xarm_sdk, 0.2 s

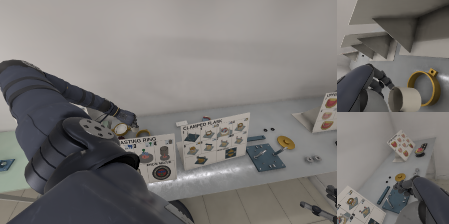R 430 -254 361, 41 73 -55, 86 -51 -2, 96, tips 15 -12 123, 21 106 124, 4 106 125, -13 107 122, -28 104 102. L 297 516 150, 36 7 -93, -24 97 -2, 29, tips 15 -16 124, 15 -75 125, 6 -45 63, -10 -43 56, -22 -41 51. Base. Head 41 49. Camera 109 52 788, 50 43 -75, 66 -75 0
right.set_servo_cartesian([430.2, -253.6, 360.7, -177.7, -56.8, 57.6])
right.set_gripper_position(850)
right.move_thumb(14.9, -12.0, 123.1)
right.move_index(21.1, 105.6, 124.2)
right.move_middle(3.9, 106.3, 125.3)
right.move_ring(-12.5, 106.7, 121.6)
right.move_little(-28.1, 104.4, 102.2)
left.set_servo_cartesian([297.2, 516.0, 149.9, -178.6, 21.4, -165.6])
left.set_gripper_position(257)
left.move_thumb(15.0, -16.2, 124.1)
left.move_index(15.1, -75.2, 125.3)
left.move_middle(6.0, -45.1, 62.9)
left.move_ring(-9.8, -42.9, 55.8)
left.move_little(-21.9, -41.3, 50.9)
base.move(0.0, 0.0, 0.0)
head.move(41.2, 48.8)

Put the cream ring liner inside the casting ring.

right.set_servo_cartesian([430.2, -253.8, 360.7, -177.7, -56.8, 57.5])
left.set_servo_cartesian([247.2, 531.9, 150.7, -179.0, 21.2, -168.8])
left.set_gripper_position(123)
left.move_thumb(15.7, -27.3, 122.9)
left.move_index(16.2, -64.3, 123.5)
left.move_middle(6.0, -44.4, 62.6)
left.move_ring(-9.9, -43.2, 55.7)
left.move_little(-21.1, -40.5, 51.5)
base.move(-0.2, 0.0, 0.0)
head.move(41.1, 48.8)
